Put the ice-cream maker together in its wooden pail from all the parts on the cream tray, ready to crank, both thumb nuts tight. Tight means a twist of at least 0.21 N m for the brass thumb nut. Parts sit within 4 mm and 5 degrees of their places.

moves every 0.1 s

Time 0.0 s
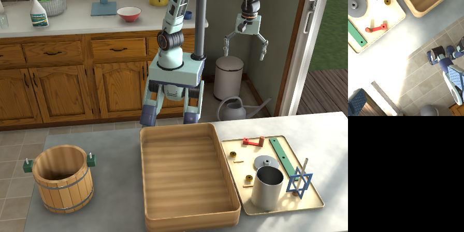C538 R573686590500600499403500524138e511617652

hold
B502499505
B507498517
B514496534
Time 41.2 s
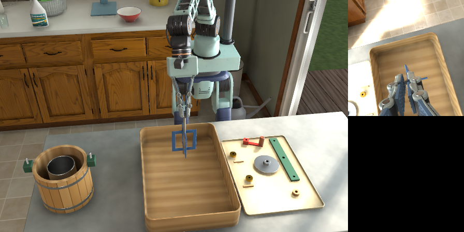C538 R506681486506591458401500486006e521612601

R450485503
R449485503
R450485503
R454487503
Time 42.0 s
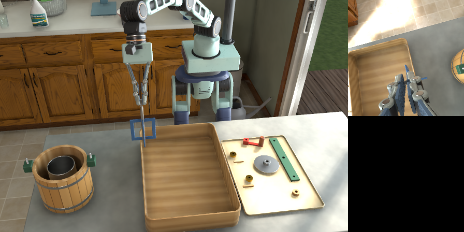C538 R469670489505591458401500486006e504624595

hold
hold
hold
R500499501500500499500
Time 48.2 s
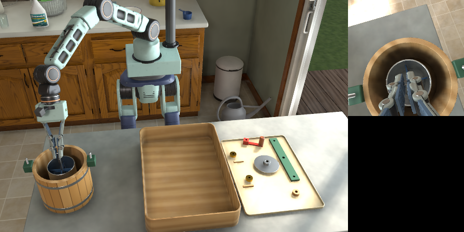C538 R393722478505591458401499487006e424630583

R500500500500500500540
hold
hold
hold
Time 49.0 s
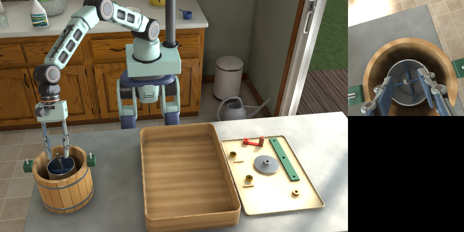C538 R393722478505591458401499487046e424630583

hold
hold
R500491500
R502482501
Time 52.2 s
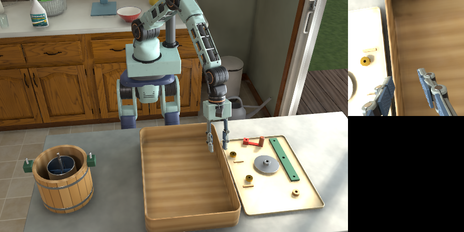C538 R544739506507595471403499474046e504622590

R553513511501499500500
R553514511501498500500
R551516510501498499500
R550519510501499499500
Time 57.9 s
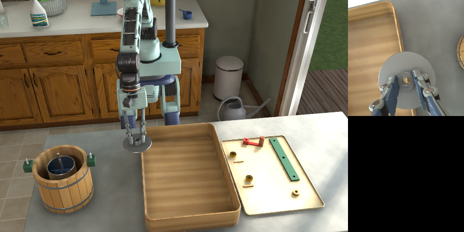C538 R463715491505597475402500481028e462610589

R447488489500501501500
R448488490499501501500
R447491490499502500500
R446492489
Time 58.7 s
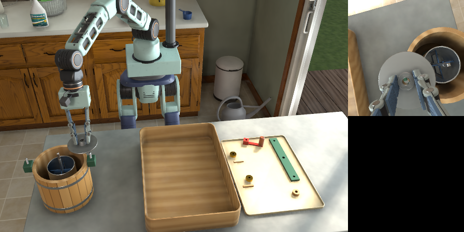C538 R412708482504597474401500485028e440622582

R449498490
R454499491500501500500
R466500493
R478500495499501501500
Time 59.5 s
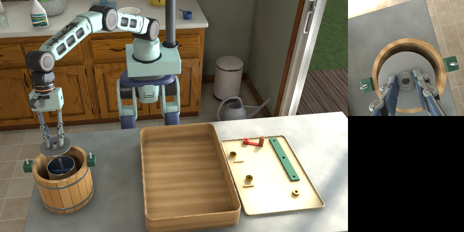C538 R393708478503596474401499486028e429636576

hold
R501505500500500499500
R501511500
R501515499
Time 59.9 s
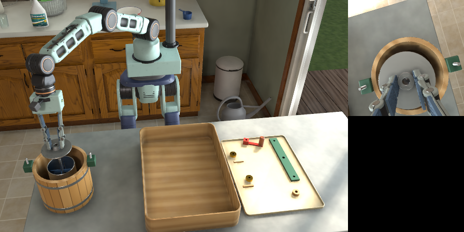C538 R393711478504596474401500486028e428637576

R501514499
R500511500
R500508500
R500506501
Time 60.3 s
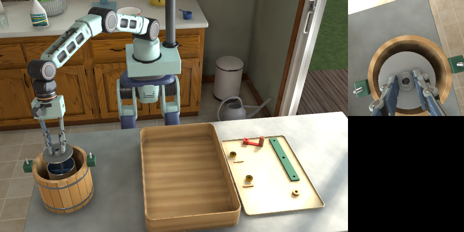C538 R393716478504596474401500486028e428638575

R500505500
hold
hold
hold
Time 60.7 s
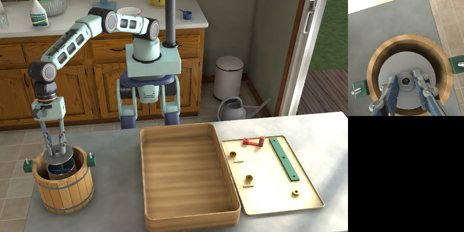C538 R393717478504596474401500486028e428638575

R500505500
R500512500
R500519501
R499523501
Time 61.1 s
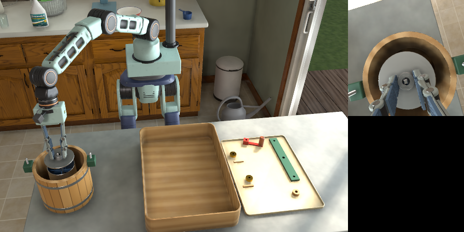C538 R393722478504596474401500486028e428639575

R499520500
R500515500
R500510500
R500508500
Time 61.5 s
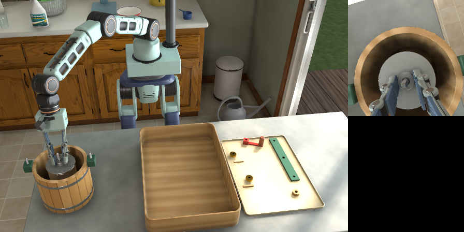C538 R393729478504596474401500486028e427642574

R500504500
hold
hold
R500501500500500499523
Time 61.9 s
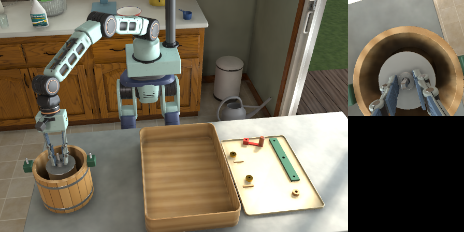C538 R393730478504596474401500486028e427642574

hold
hold
hold
hold
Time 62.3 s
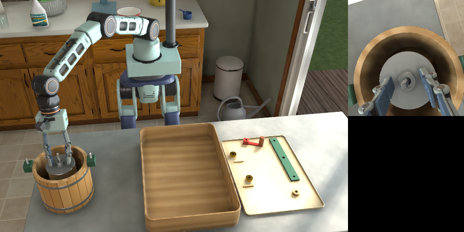C538 R393730478504596473401501486051e427642574

hold
hold
hold
R500492500
R500482500
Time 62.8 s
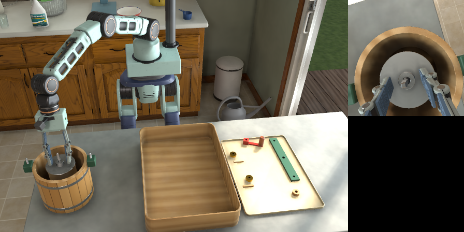C538 R393728478504596474401501486052e427642574

R501468500
R505461501
R516465504501500500500
R529476507
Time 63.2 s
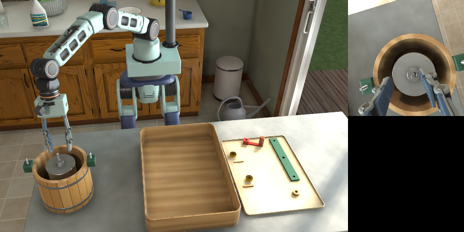C538 R397713479504596474401501486052e429635576

R541488509502500500500
R549497511502500500500
R552503513503500501500
R553504513
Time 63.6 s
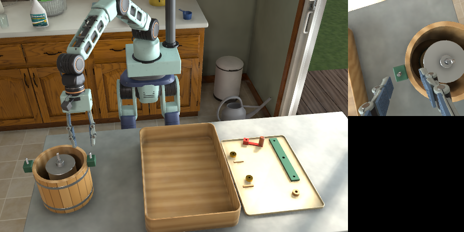C538 R419712484503597477401500486052e441623581

R553505512502500500500
R553506513503500500500
R552507513503500500500
R552508513503500500500
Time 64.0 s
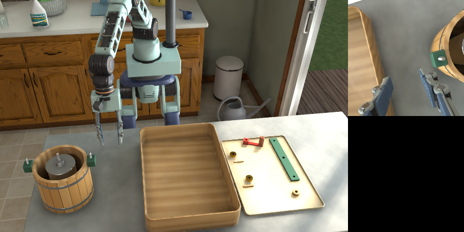C538 R443715489503598480401500487052e452616584

R553510513
R553511512502499500500
R551512512503499500500
R552513512503500500500e527500501
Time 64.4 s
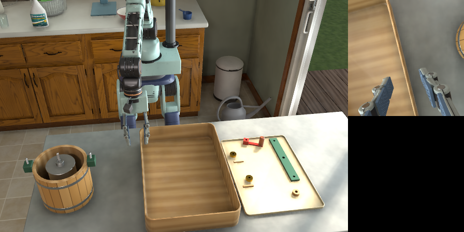C538 R463719494503598483401500486052e463613585

R552513512502500500500e528501501
R553512513502500500500
R552512513502500500500
R552512512503500500500
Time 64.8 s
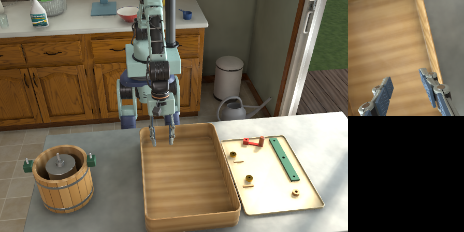C538 R489725500502599486401500486052e475614586

R552513512
R551512512502500500500
R551512513502500500500
R552512512502500500500
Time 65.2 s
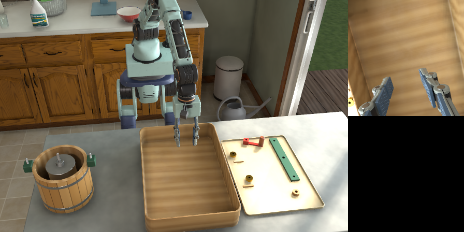C538 R512731505502599490401500486052e486618585

R553513512502500500500
R552512512502500500500
R552512513502500500500
R553512513502499500500
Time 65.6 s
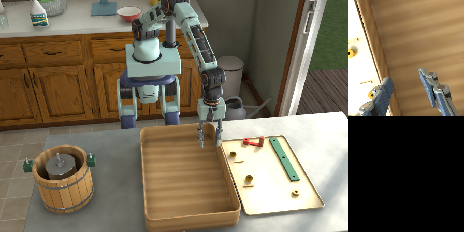C538 R536736510501600493401500486052e499625585

R553513513502499500500
R551513512502500500500
R551515512502500499500
R551518512502500499500
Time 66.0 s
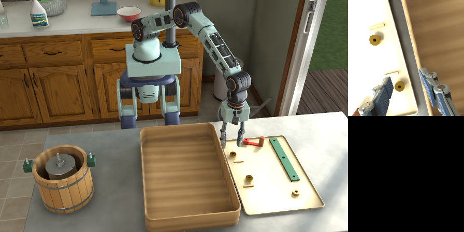C538 R558743515501600496401500486052e511636584

R546525511502500500500
R541532510
R532534507501500500500
R524531505
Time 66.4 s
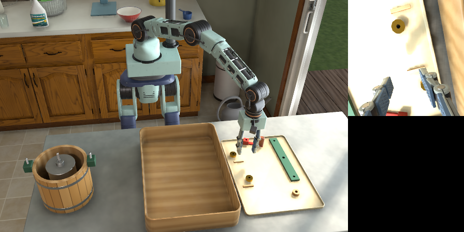C538 R575756519500600499401499486052e521654583

R515523503501500499500
R509514502
R504506500
hold
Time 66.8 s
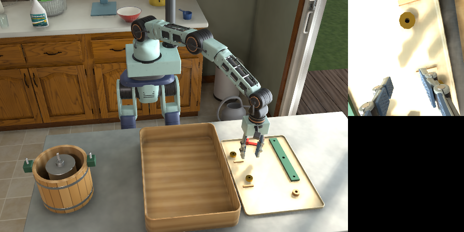C538 R579762520500600500401500486052e524664582

hold
hold
hold
hold
B500503500
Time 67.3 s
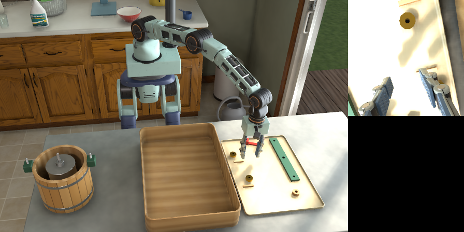C538 R579762519501600500401501486052e523663582

B500509500
B500516500
B500521500
B500526500
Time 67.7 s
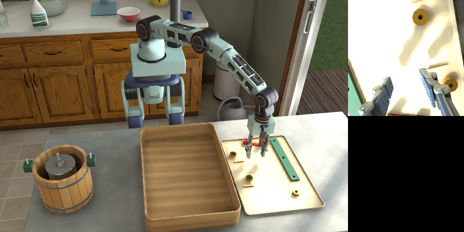C538 R585762520501600500401501486052e530663583

B500530500
B500533500
B501534500
B501534501
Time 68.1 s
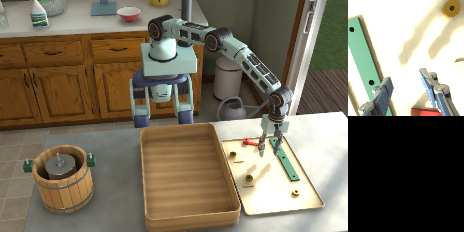C538 R601762522501600500401500486052e544663585

B500533501
B500530500
B500527500
B500523500
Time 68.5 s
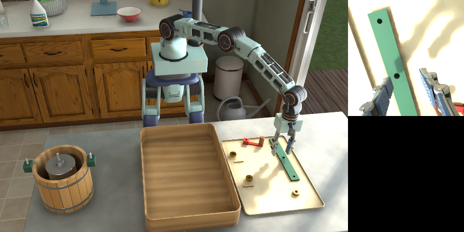C538 R614762524500600500401500486052e557663587

B500517500
B500511500
hold
hold
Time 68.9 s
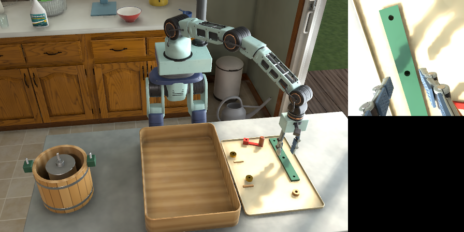C538 R618762525500600500401500486052e563663588

hold
hold
hold
R500506500
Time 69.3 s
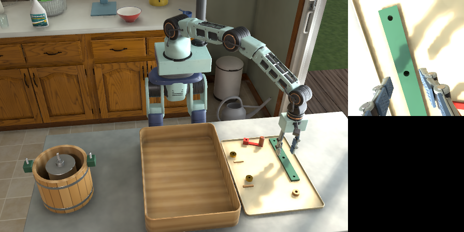C538 R618762525501600500401501486052e562663588

R500513500
R500518500
R500518499499499501500
R499514500
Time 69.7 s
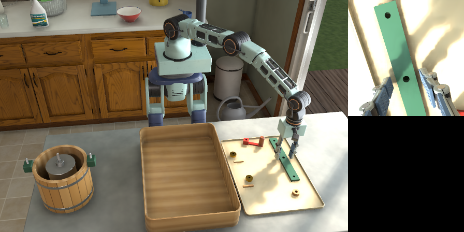C538 R617769525499600499401499485052e563668587

R500509500500500500500
hold
hold
R500501500500500500460
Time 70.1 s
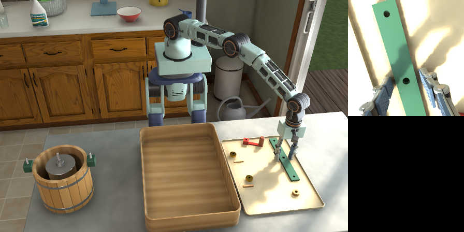C538 R617771525500600499401500486052e563670587

R500501500500500500460
R500501500500500500460
R500501500500500500460
R500501500500500500464
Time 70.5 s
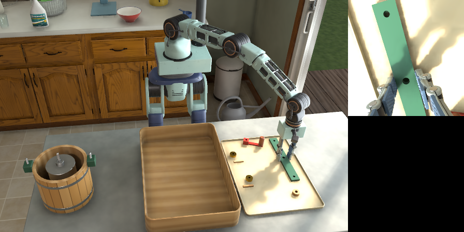C538 R617770525500600499401500486036e563670587

hold
R500500500
R500493500
R500482500
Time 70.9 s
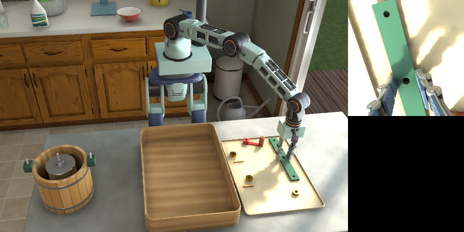C538 R617769525500600500401500486035e563669587

R500465499
R495453499500499500500
R484456495500496500500
R471465492500492500500
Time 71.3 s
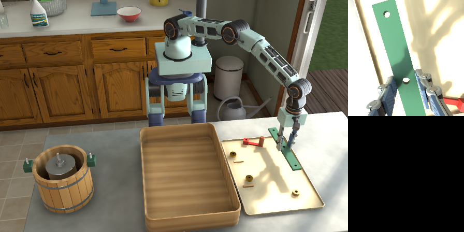C538 R613752523500600499402500481035e560656588

R459476489500489500500
R453481488500487500500
R450484488501486500500
R448484487500485501500
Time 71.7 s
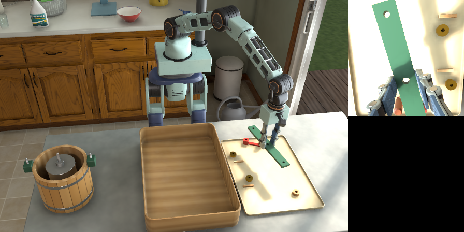C538 R592745518500600499408500461035e549640586

R448484486500485501500
R449484487500486500500
R449484487500486500500
R449484487500486501500
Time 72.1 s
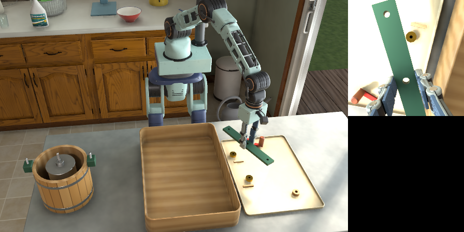C538 R569739513500600499419500441035e535630584

R449484487500485501500
R449485487501486500500
R448484487500486500500
R449485487500486501500
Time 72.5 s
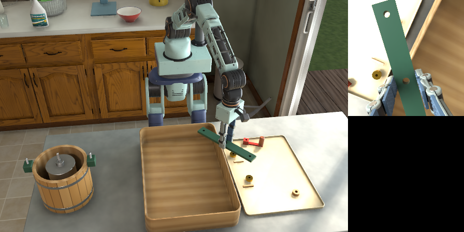C538 R549734508500600499433500426035e521625583

R449484487500485501500
R450484487500485500500
R448485486500486500500
R448485486500486500500
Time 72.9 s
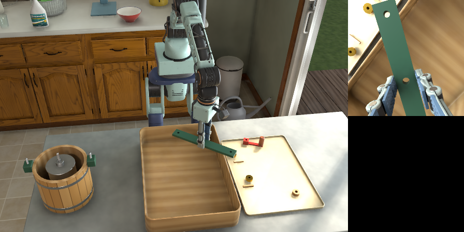C538 R523727501500600500454500411035e508624582

R448485487500486501500
R450484488499486501500
R449484487499485500500
R448485487500485500500
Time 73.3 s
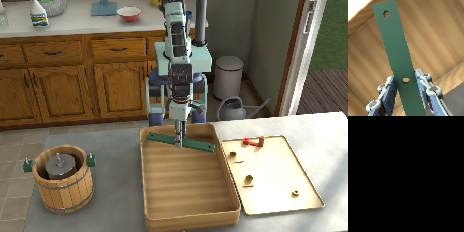C538 R500721496500600499475499403035e497625581

R448485486500485500500
R449485486500486501500
R448485487499486501500
R451485488499486500500
